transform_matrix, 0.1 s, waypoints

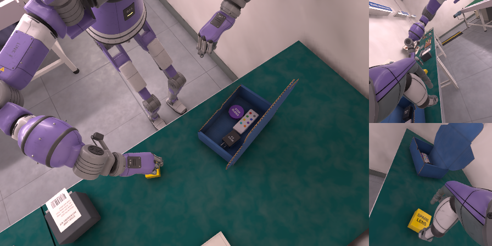R 490 -331 75, -1 -1 -100, 59 80 -1, 46, tips 15 5 125, 15 88 126, 6 44 75, -10 41 66. L 369 70 179, 0 -26 -97, -1 97 -26, 10, tips 15 -29 124, 15 -65 125, 7 -43 74, -10 -40 66. Base. Camera 745 -299 830, -34 19 -92, 69 72 -10
right matrix: -0.804 0.595 -0.010 0.490 0.595 0.804 -0.009 -0.331 0.003 -0.014 -1.000 0.075; gripper: 0.046; thumb: 0.015 0.005 0.125; index: 0.015 0.088 0.126; middle: 0.006 0.044 0.075; ring: -0.010 0.041 0.066
left matrix: -1.000 -0.007 0.001 0.369 -0.007 0.966 -0.258 0.070 0.001 -0.258 -0.966 0.179; gripper: 0.010; thumb: 0.015 -0.029 0.124; index: 0.015 -0.065 0.125; middle: 0.007 -0.043 0.074; ring: -0.010 -0.040 0.066
base: 0.000 0.000 0.000

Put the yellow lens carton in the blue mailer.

right matrix: -0.804 0.595 -0.009 0.490 0.595 0.803 -0.010 -0.331 0.001 -0.013 -1.000 0.058; middle: 0.006 0.043 0.075
left matrix: -1.000 -0.007 -0.001 0.369 -0.006 0.969 -0.246 0.070 0.003 -0.246 -0.969 0.179; gripper: 0.009; index: 0.015 -0.064 0.125; middle: 0.007 -0.044 0.073; ring: -0.010 -0.040 0.065
